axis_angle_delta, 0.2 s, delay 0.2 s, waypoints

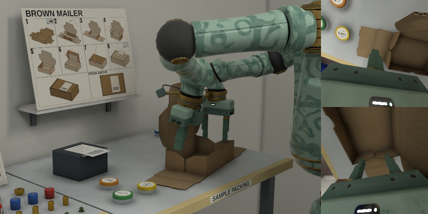R 426 -114 871, 0 0 -100, 100 -2 0, 59. L 426 163 902, 23 0 -97, -3 -100 -1, 0. Base. Camera -176 1432 1280, 45 -87 -19, -89 -46 1

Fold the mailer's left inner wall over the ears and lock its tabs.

right position: 0.1 0.0 -0.9; rotation: -0.03 -0.98 0.22 0.4; gripper: 5.9
left position: 1.1 7.6 -5.1; rotation: 0.08 0.98 -0.19 13.8; gripper: 0.0
base: 0.0 0.0 0.0
